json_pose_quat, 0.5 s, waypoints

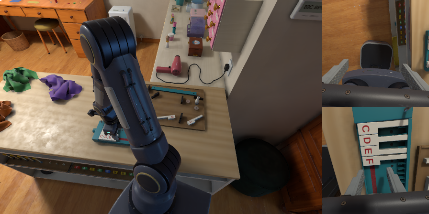R 337 -343 847, 0 0 -100, 25 -97 0, 46. L 375 44 1175, 0 0 -100, 0 -100 0, 110. Base. Head -68 52. Camera 1 -70 1535, 23 -57 -79, -93 -37 0
{"right": {"position": [0.337, -0.343, 0.847], "rotation": [0.001, -0.992, -0.128, -0.002], "gripper": 0.046}, "left": {"position": [0.375, 0.044, 1.175], "rotation": [0.000, -1.000, 0.000, 0.001], "gripper": 0.110}, "base": [0.000, 0.000, 0.000], "head": [-1.190, 0.903]}

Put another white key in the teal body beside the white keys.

{"right": {"position": [0.289, -0.493, 0.859], "rotation": [0.000, -0.993, -0.115, 0.002], "gripper": 0.020}, "left": {"position": [0.375, 0.043, 1.175], "rotation": [0.000, -1.000, 0.000, 0.000]}}
